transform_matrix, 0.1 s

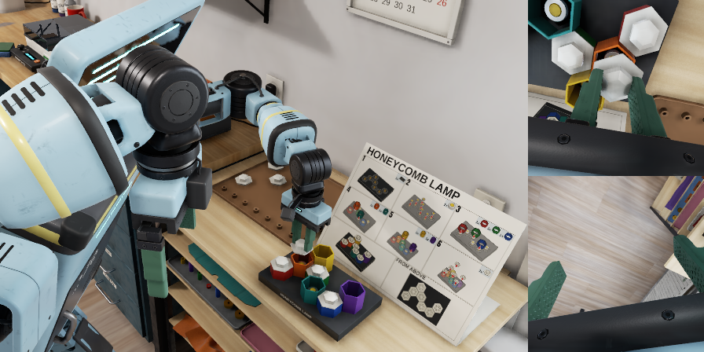R 350 -254 500, 0 0 -100, 0 100 0, 110. L 490 243 115, 0 0 -100, -79 61 0, 27. Base. Camera 509 -712 927, -10 83 -55, 99 15 4
right matrix: -1.000 0.000 0.001 0.350 0.000 1.000 0.001 -0.254 -0.001 0.001 -1.000 0.500; gripper: 0.110
left matrix: -0.614 -0.790 0.001 0.490 -0.790 0.614 0.001 0.243 -0.001 0.000 -1.000 0.115; gripper: 0.027
base: 0.000 0.000 0.000

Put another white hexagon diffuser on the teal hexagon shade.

right matrix: -1.000 0.000 0.001 0.350 0.000 1.000 0.002 -0.254 -0.001 0.002 -1.000 0.500
left matrix: -0.614 -0.789 0.004 0.511 -0.789 0.614 -0.002 0.197 -0.001 -0.005 -1.000 0.116; gripper: 0.021
